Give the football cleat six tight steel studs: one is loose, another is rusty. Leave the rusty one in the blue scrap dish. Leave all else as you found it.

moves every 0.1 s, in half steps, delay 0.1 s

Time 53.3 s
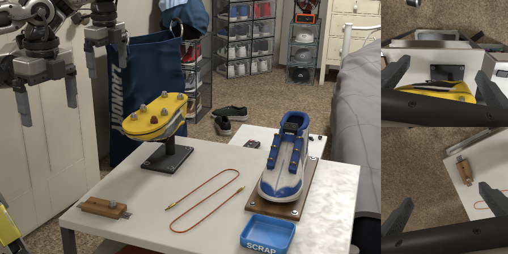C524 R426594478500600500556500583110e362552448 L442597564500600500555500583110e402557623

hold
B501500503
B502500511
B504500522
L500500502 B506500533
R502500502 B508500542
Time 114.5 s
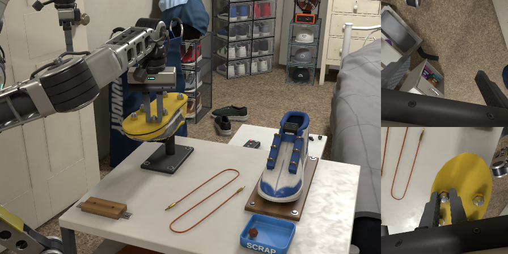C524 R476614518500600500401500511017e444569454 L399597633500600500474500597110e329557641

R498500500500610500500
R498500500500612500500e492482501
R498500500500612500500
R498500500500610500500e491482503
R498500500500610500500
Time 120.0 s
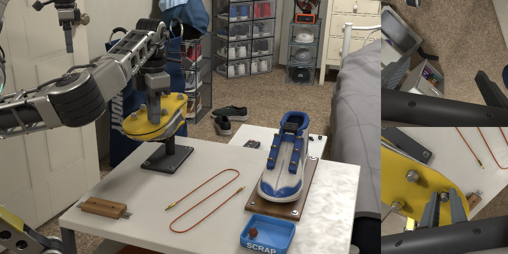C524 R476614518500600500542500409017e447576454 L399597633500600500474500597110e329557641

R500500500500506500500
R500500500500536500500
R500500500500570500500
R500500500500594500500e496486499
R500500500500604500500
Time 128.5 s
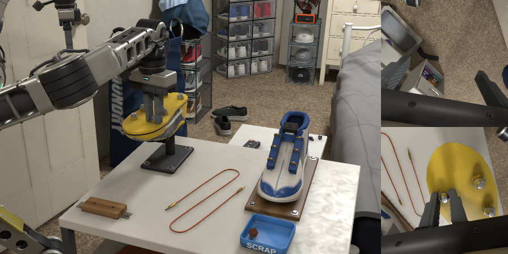C524 R476615518500600500423500564017e444567454 L399597633500600500474500597110e329557641

R498500500500612500500e492482501
R498500500500612500500
R498500500500610500500
R498500500500610500500e489480502
R498500500500612500500
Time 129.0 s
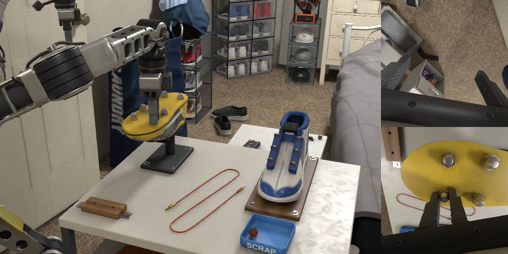C524 R476615518500600500516500599017e442563455 L399597633500600500474500597110e329557641

R498500500500612500500
R498500500500602500500e489480504
R498500502500586500500
R498500502500558500500
R500500500500530500500
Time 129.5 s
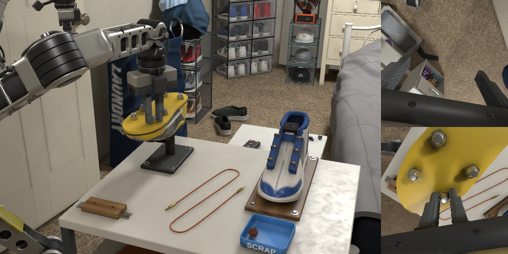C524 R476615518500600500587500550018e440558456 L399597633500600500474500597110e329557641

hold
hold
R500500498500504500510
hold
hold
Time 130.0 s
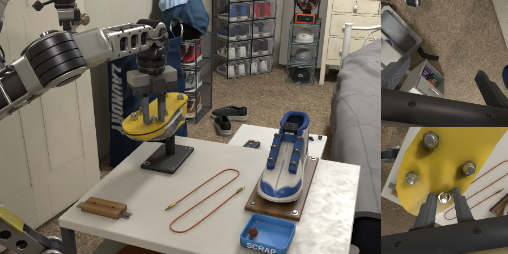C524 R476615518500600500590500543028e439558456 L399597633500600500474500597110e329557641

hold
R500500502500492500500
R500500500500454500500
R500500500500412500500e507514495
R500500500500392500500
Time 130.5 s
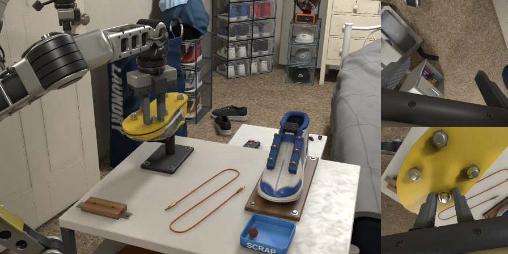C524 R476615518500600500578500562028e440559456 L399597633500600500474500597110e329557641

R500500500500390500500
R500500500500390500500e507516497
R500500500500390500500
R500498500500388500500
R500500500500388500500e509514497
